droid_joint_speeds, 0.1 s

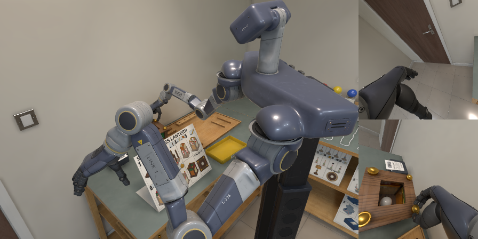R joints 68 52 -21 44 46 -71 -55, 451 -653 210, -1 0 -100, 100 -6 -1, 18, tips 14 31 124, 24 64 125, 6 63 124, -10 41 63, -21 39 57. L joints 28 69 -32 98 36 -115 25, 535 209 504, 0 0 -100, -100 0 0, 96, tips 15 12 123, 21 -106 124, 4 -106 125, -13 -107 122, -28 -104 102. Torso joints 721. Base. Camera 338 689 963, -3 -87 -49, -100 6 -4

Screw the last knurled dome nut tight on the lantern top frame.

[-0.03, -0.44, -0.03, 0.76, -0.88, 0.34, 1.63, 0.97, -0.002, -0.025, 0.007, 0.000, 0.000, 0.000, 0.000, 0.000, 0.000, 0.000, 0.000, 0.000, -0.003, 0.001, -0.009, 0.00, 0.00, 0.00, 0.00, 0.00, 0.00, 0.00, 0.00, 0.000, 0.000, 0.000, 0.000, 0.000, 0.000, 0.000, 0.000, 0.000, 0.000, 0.000, 0.000, 0.000, 0.000, 0.000, 0.000, 0.000, 0.000, 0.00]
